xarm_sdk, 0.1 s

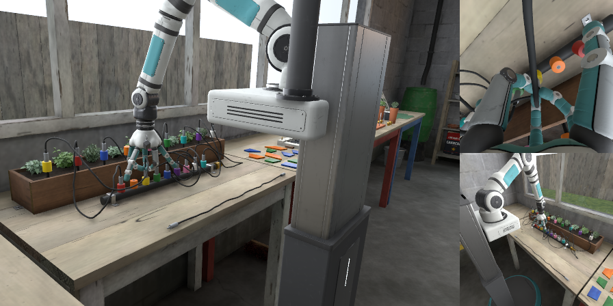R 531 109 79, 1 0 -100, 100 0 1, 6, tips 0 -10 130, 101 -33 138, 8 9 133, -7 9 133, -104 -34 137. Base. Camera -383 826 455, 59 -77 -25, -78 -62 5
arm.set_servo_cartesian([531.1, 108.9, 78.9, 179.6, -0.3, 90.2])
arm.set_gripper_position(32)
arm.move_thumb(0.0, -9.6, 130.5)
arm.move_index(101.1, -32.7, 138.2)
arm.move_middle(7.5, 9.3, 133.2)
arm.move_ring(-7.3, 8.6, 133.0)
arm.move_little(-103.6, -33.9, 137.3)
base.move(0.0, 0.0, 0.0)

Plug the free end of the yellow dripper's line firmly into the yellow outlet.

arm.set_servo_cartesian([528.5, 108.7, 71.4, 180.1, -0.1, 90.2])
arm.set_gripper_position(0)
arm.move_thumb(0.0, 0.4, 123.5)
arm.move_index(98.9, -31.7, 140.4)
arm.move_middle(-1.5, -1.7, 124.2)
arm.move_ring(0.7, -1.5, 124.0)
arm.move_little(-104.7, -34.0, 136.2)
base.move(-0.1, -0.1, 0.0)
